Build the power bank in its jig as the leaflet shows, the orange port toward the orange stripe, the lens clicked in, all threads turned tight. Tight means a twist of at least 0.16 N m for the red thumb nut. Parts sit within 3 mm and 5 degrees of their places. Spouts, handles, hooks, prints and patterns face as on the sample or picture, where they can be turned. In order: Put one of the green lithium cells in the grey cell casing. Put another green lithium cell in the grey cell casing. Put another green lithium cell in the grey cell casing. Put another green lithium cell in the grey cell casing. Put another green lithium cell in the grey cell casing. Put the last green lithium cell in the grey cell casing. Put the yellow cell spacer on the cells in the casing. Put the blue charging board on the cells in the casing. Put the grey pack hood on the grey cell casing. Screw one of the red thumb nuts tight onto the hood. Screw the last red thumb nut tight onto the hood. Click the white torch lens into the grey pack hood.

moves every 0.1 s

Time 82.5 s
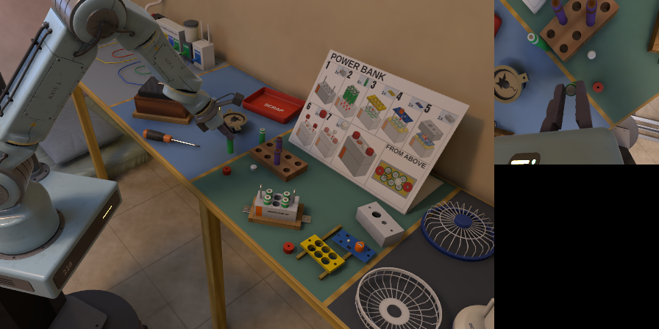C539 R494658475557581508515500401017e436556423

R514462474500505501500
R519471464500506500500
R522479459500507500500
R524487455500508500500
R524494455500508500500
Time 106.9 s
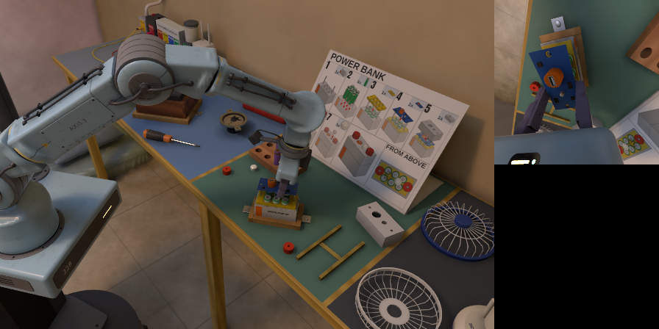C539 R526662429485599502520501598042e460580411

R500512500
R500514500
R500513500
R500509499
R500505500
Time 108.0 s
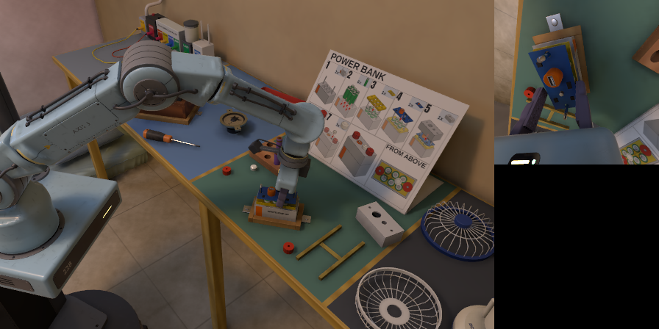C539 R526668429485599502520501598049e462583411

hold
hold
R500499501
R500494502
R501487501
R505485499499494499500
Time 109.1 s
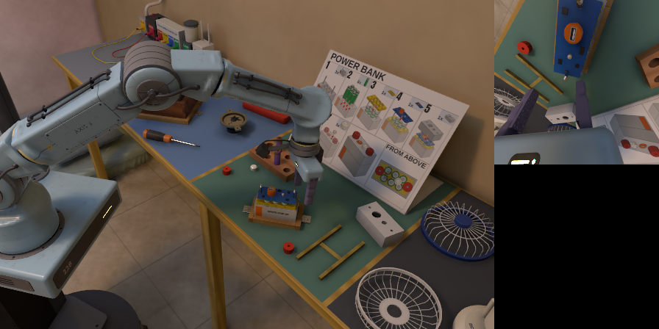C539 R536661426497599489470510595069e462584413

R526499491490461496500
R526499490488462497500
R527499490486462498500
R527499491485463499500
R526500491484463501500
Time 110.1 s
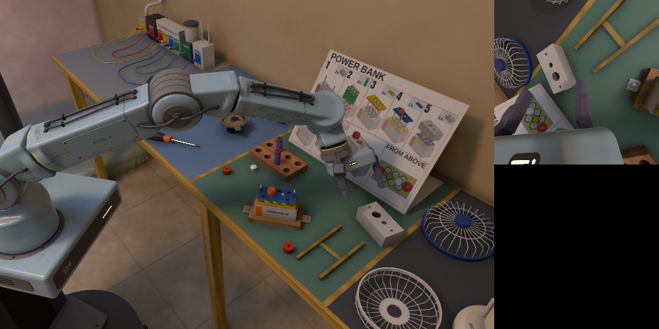C539 R564662416534582455406525475072e470601420

R524510492478471508500
R521515493480475507500
R515516495485483505500
R508515497491491503500
R504512499
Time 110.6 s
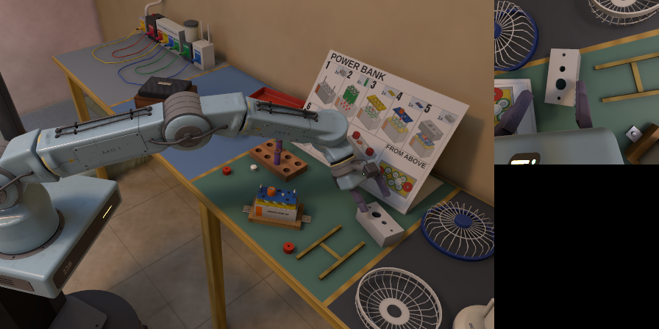C539 R574669413545571446423500437072e473615423

R501506500499499500500
hold
hold
hold
R500505500
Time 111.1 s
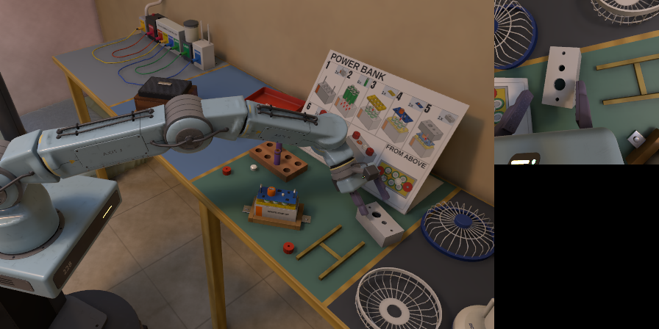C539 R574670413545571446423500436072e473616423

R500510500
R501513500
R501513500
R500513500
R500510501501500500493
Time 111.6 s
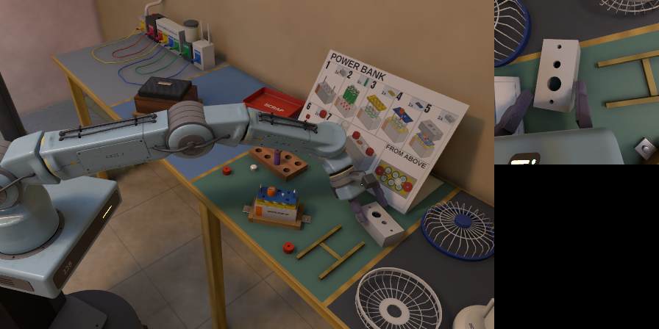C539 R574676413545571446423500436072e474620423

R501505502
R503502502500500500487
R503501502
R502500502
hold
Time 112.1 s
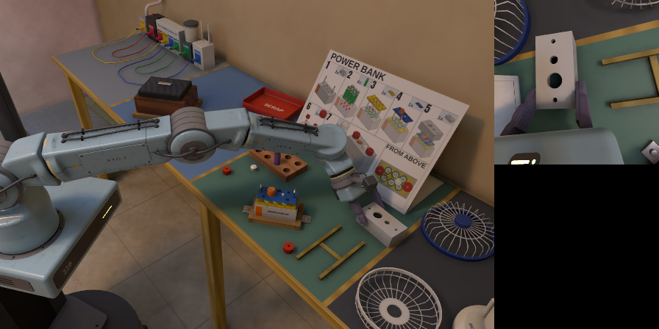C539 R575678413545571446423500436057e474624424

R501500501
hold
R500501500500500500494
hold
hold
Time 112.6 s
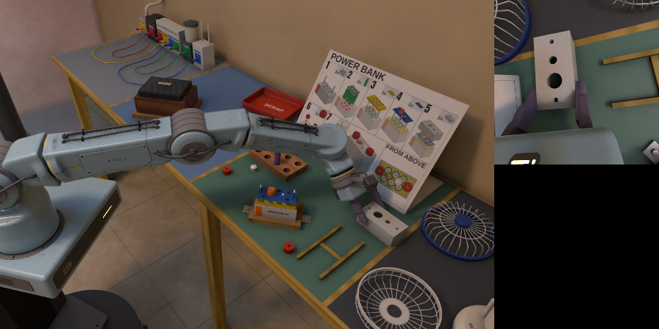C539 R576678414545571446423500436054e475625424

R500500500
R500496500
R500488500500500500496
R499477500
R497466500500499500500
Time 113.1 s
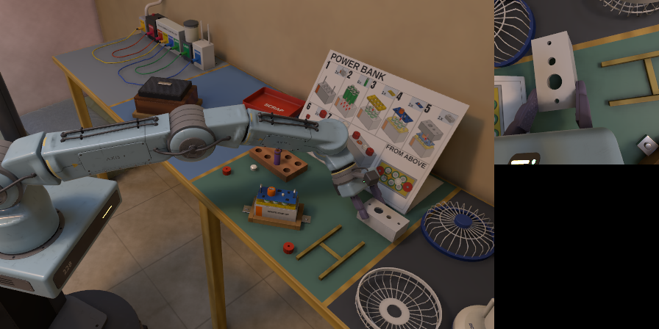C539 R575673414545571446423500436054e474621424

R492462500501497501500e493457491
R486464501501494502500
R482469501501492502500
R477474502502490502500
R473480502502488503500
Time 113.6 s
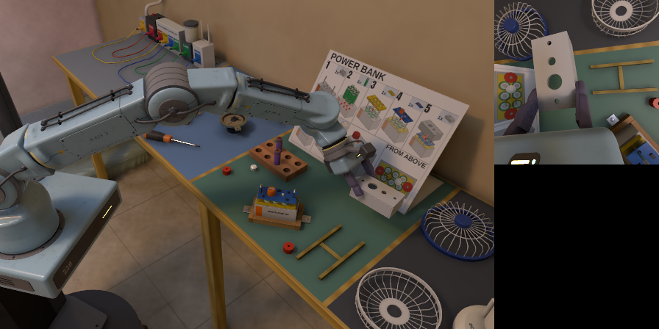C539 R567655414550573453432499427054e467594418

R469484502502486503500
R465489503502485502500
R462492503502483502500
R461496504502482501500
R462499504501482500500
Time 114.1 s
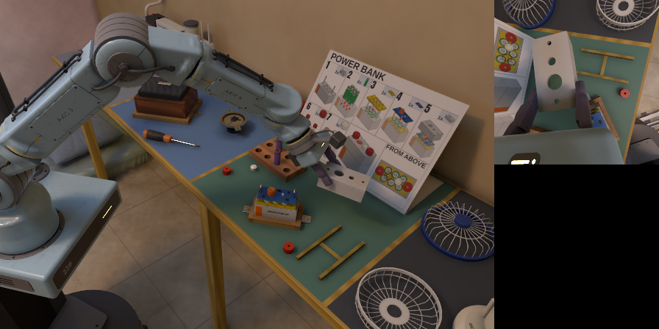C539 R549649416559576472457500410054e451569409

R462501503500483500500e473472489
R463502503500484499500e475476492
R469502502500486498500e478481499
R475502503500488498500e482485503
R477502503500490499500e486489495
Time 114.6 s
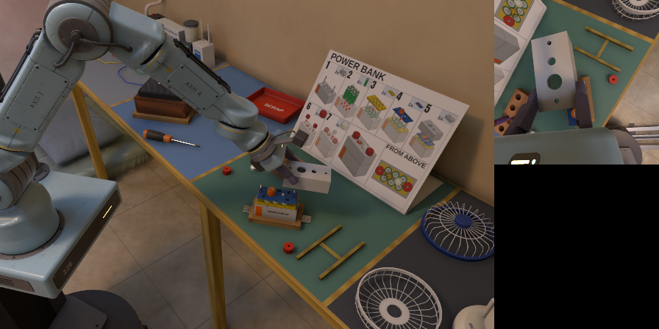C539 R531649418567574490484500401054e438556407

R476503502500490499500e489491481
R477504501500490498500e492495471
R478504502500490497500
R483505502499492497500
R489506501499495498500
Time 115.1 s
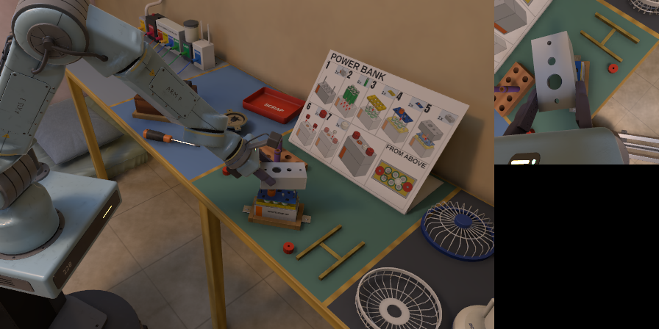C539 R519651419571571501502500400054e434554395

R495506501500497499500
hold
hold
hold
R499500500500505500500
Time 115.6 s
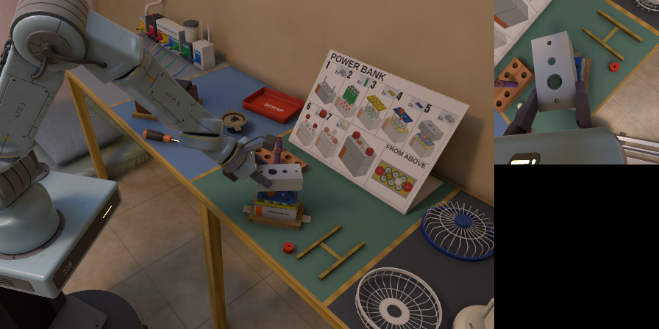C539 R517653419571570503504500400054e434554393

R497500500500510500500
R496501501500513501500
R496501500500514501500
R497502500500512500500
R498505500500508500500
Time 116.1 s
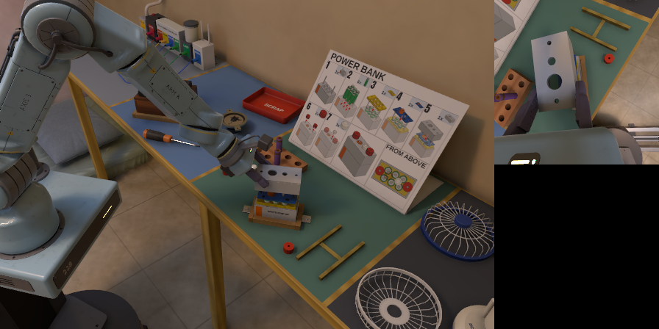C539 R516653419570571488483500402054e435554401

R499512500500504500500
R500518500
R500519500
R500517500
R500513500
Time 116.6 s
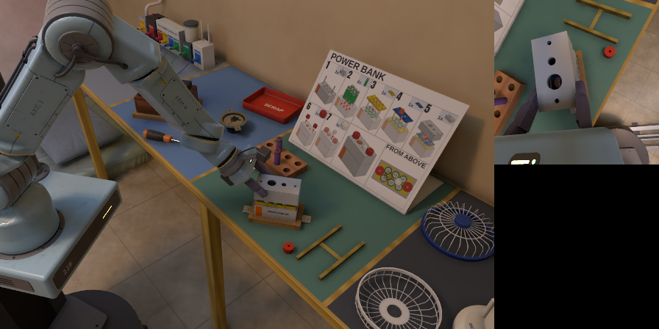C539 R516662419569571485479500402054e441559401

R500509500
R500507500
R500506501
R500504500
R500501500
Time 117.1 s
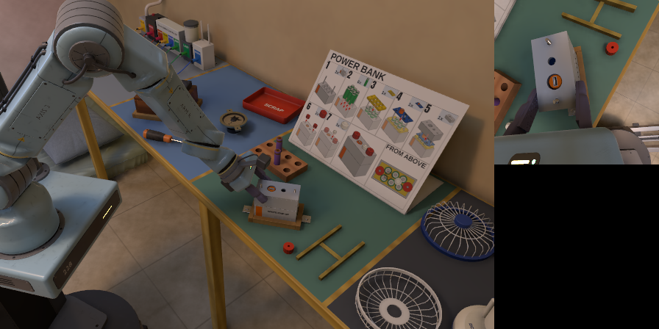C539 R516666419569571485479500402054e444561400

hold
hold
R500500500500500500510
R500500500500500500508
hold
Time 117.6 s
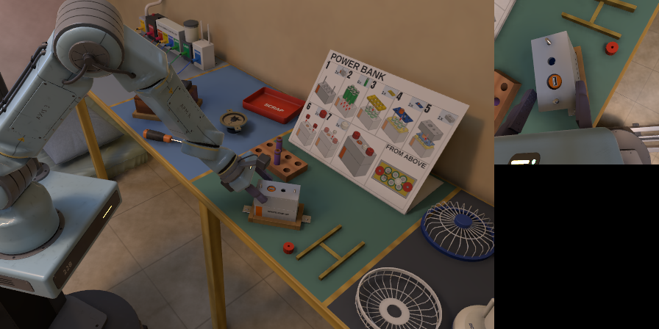C539 R516666419569571485479500402062e444561400

hold
hold
R500499498
R500494497
R500487498
R500481499501500501500
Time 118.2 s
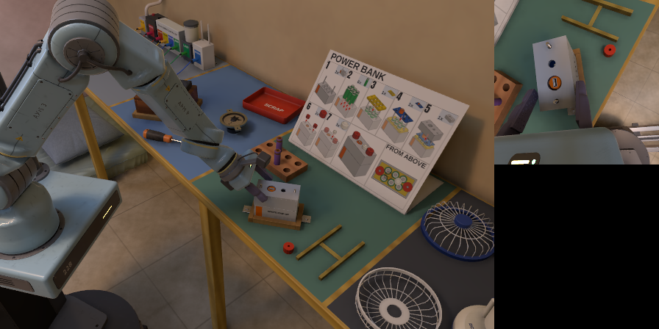C539 R516663418569571486479500402062e442559400

R501477498502501502500
R502481494503503504500
R504490491505505507500e492494497
R506496489507506509471e498499489
R506498487507506510500e502503482
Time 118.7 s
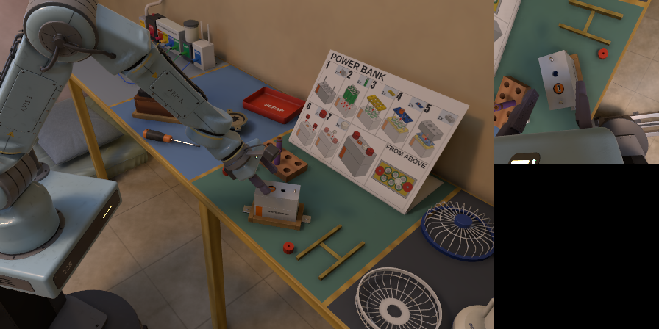C539 R517655415561578487473505404060e436555399

R505500487507506511500e505507475
R506501487507507511500e507511468
R506501485507508512500e509514467
R507501483508509514500
R507502484508510514500
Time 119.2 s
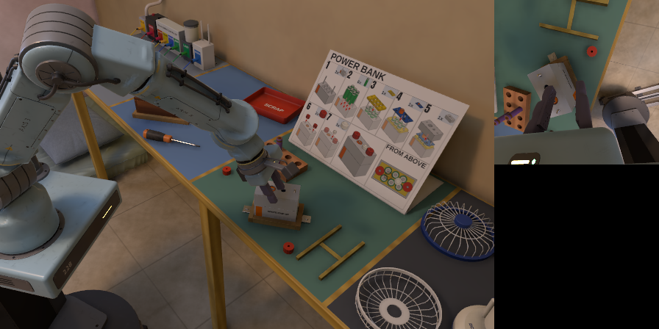C539 R520655408543590491459510409033e440561383

R506504484507510514500
R506506484506510515500
R507510483506510515500
R507517483505510514500
R506525485504510514500
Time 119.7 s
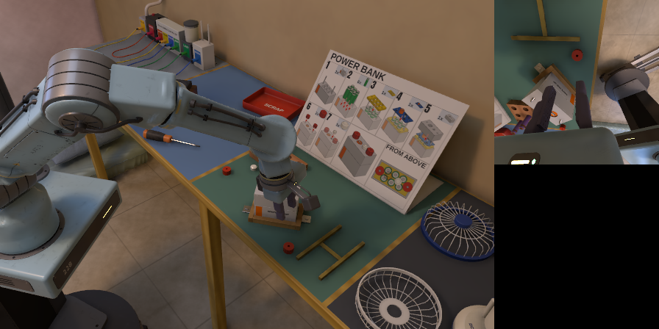C539 R524660398514599498439507421033e448573374

R506535488503508511500
R504540491502505508500
R501532495501503504500
R501521498
R500509500
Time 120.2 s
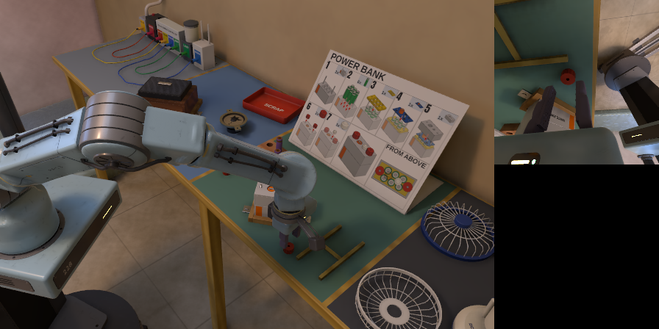C539 R526676394500600501431501427033e457586372

hold
hold
hold
R501506500
R501512501499500501500
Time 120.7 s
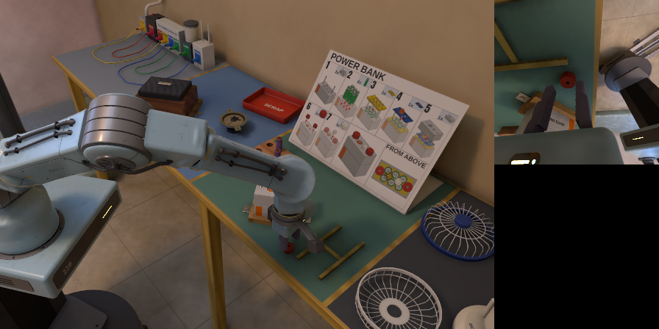C539 R526679394501600500431501427033e457587372

R501514501
R500512501500500500494
R500507500
R501503500
hold
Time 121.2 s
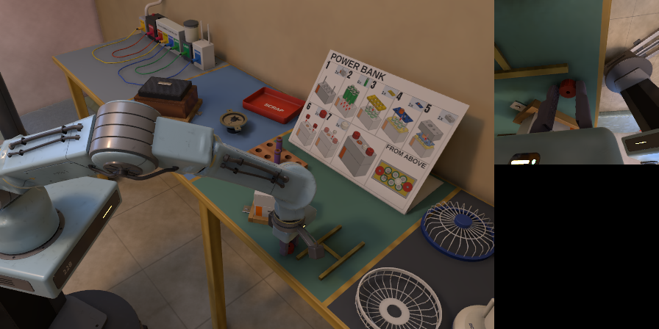C539 R526683394500600500431500427027e459590373

hold
R500500500500500500491
hold
hold
hold
hold
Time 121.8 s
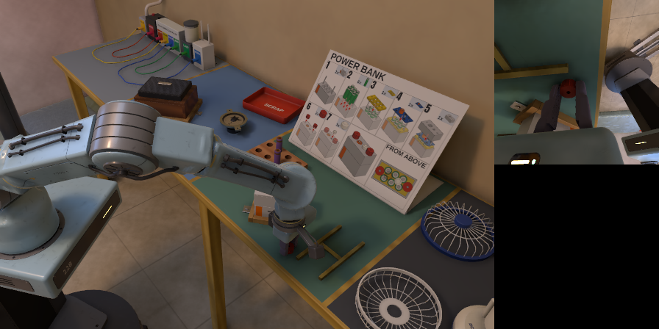C539 R526683394500600500431500427023e459590373

R500500500500500500490
hold
hold
R500499500
R500492500
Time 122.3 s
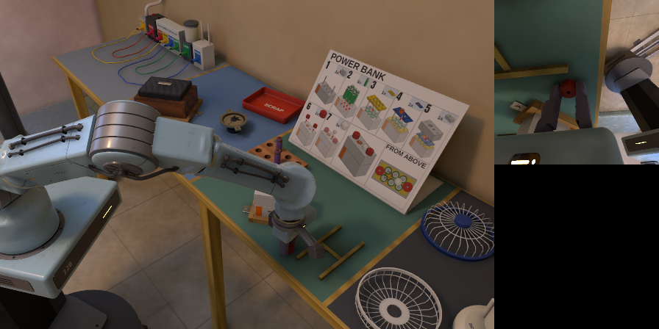C539 R526683394500600500431500427022e459590373

R500482501
R500468502500499500500
R501457504500498500500
R503452510500494500500
R504453517500489500500
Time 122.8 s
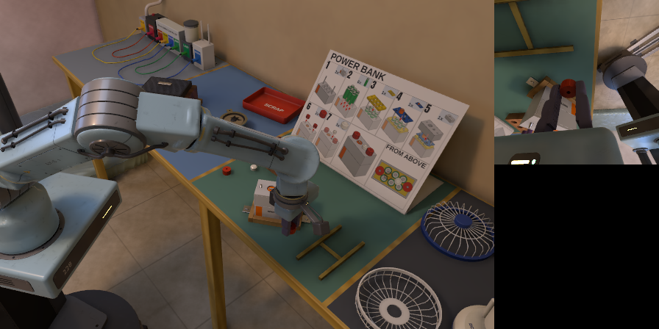C539 R527665396500600500435500424022e455581375

R505466523500485500500
R506479526500483500500e504499512
R507491529500482501500
R507498529500482500500
R507502529500482500500
